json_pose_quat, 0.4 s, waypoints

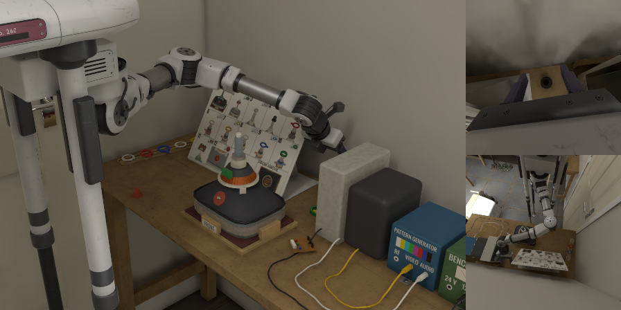R 876 -171 906, 63 5 -77, 8 -100 0, 66. Base. Camera -332 -1087 1635, 60 67 -44, 75 -67 0
{"arm": {"position": [0.876, -0.171, 0.906], "rotation": [0.012, -0.941, -0.036, -0.337], "gripper": 0.066}, "base": [0.000, 0.000, 0.000]}

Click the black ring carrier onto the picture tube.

{"arm": {"position": [0.874, -0.170, 0.814], "rotation": [0.003, -0.944, -0.019, -0.330], "gripper": 0.067}}
